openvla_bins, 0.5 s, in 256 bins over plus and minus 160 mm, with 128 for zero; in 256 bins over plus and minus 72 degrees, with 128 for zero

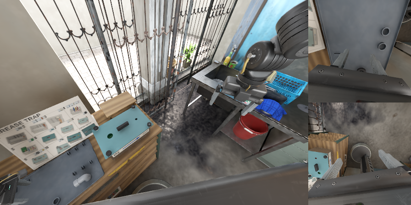R 300 17 436, 0 67 74, 89 34 -30, 110. L -617 430 510, 0 66 75, 50 65 -58, 63. Base. Camera 767, 0 -67 -74

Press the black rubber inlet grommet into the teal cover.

128 128 128 128 128 128 255 71 190 107 128 120 119 146 128 128 128
